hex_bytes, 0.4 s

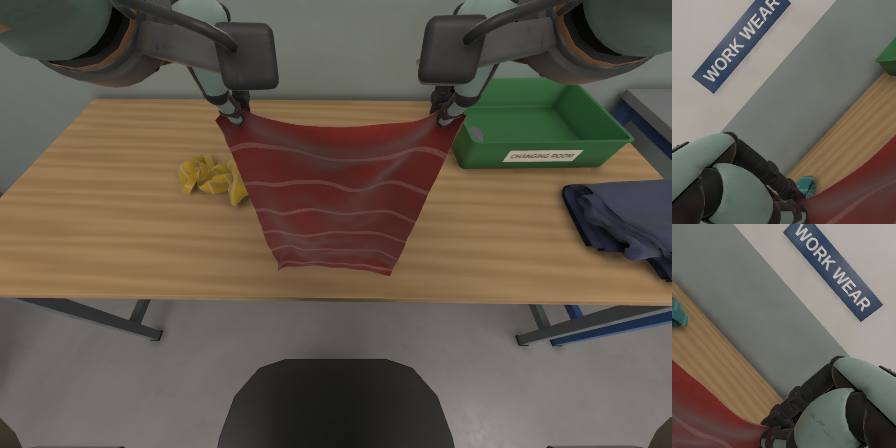R 101 139 220, 0 97 24, 0 -24 97, 0, tips 12 32 105, 18 41 105, 4 40 105. L -93 138 220, 0 97 25, 0 25 -97, 0, tips 12 -34 105, 18 -43 106, 2 -40 104. Base. Head 0 48. Camera 535, 0 84 55, 100 0 0

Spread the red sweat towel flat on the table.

7E687C9E87DF7FD7FEFFF8008008008008008008008008007D07829F37EA8007FFFFF800800800800800800800800800800800800800800
